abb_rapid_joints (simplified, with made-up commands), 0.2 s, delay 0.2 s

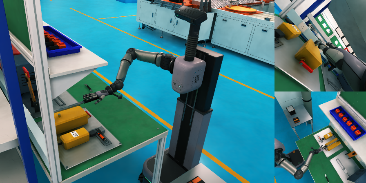R joints 94 71 59 110 -4 43 -75, 573 -274 101, 51 -5 -86, 85 -10 52, 41, tips 58 74 73, 29 122 78, 5 132 82, -19 124 79. Torso joints 767. Camera 1218 910 956, -56 -67 -49, -79 61 7
MoveAbsJ [93.8,71.1,59.2,110.1,-3.7,42.9,-75.0], v10, fine, tool0;
g_MoveTo 40.7;
Set_thumb [57.8,73.8,72.6];
Set_index [29.0,122.4,78.0];
Set_middle [4.6,131.9,81.8];
Set_ring [-19.2,123.8,78.9];
Set_torso [766.6];

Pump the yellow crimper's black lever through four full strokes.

MoveAbsJ [105.0,72.7,59.2,112.0,12.1,42.4,-88.4], v300, fine, tool0;
g_MoveTo 41.0;
Set_thumb [57.5,73.7,72.9];
Set_index [29.1,122.5,77.8];
Set_middle [4.5,131.5,82.0];
Set_ring [-19.2,123.9,78.7];
